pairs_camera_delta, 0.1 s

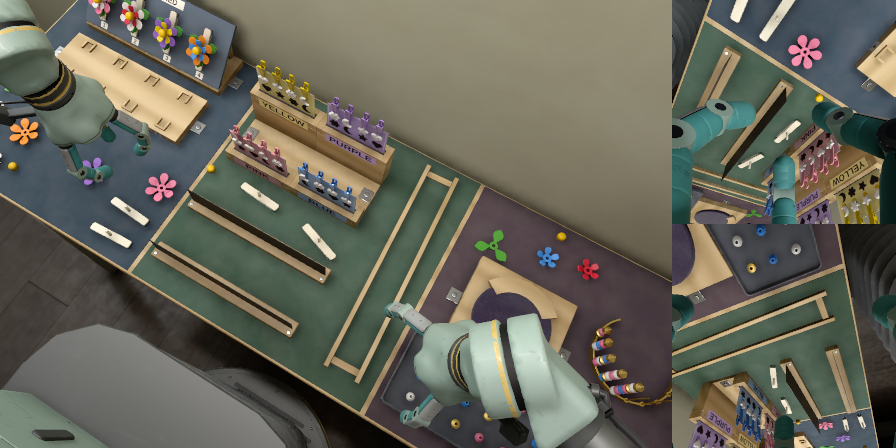R 118 173 685, -14 22 97, -98 9 -16, 135, tips 0 -76 146, 65 37 147, -65 38 146. L -313 -105 768, 11 34 93, -55 -76 35, 47, tips 0 31 146, 28 -16 147, -27 -16 147. Base. Camera 897, 3 -36 -93

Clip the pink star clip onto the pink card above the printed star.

R: position x=+0 y=+0 z=+0 grip=+1 thumb thumb_x=+0 thumb_y=+0 thumb_z=+0 index index_x=+0 index_y=+0 index_z=+0 middle middle_x=+0 middle_y=+0 middle_z=+0 | L: position x=-2 y=+1 z=-1 rotation rx=-0.3 ry=-0.1 rz=-1.1 grip=+1 thumb thumb_x=+0 thumb_y=+0 thumb_z=+0 index index_x=+0 index_y=+0 index_z=+0 middle middle_x=+0 middle_y=+1 middle_z=+0 | base forward=+0 left=+0 turn_left=+0.0
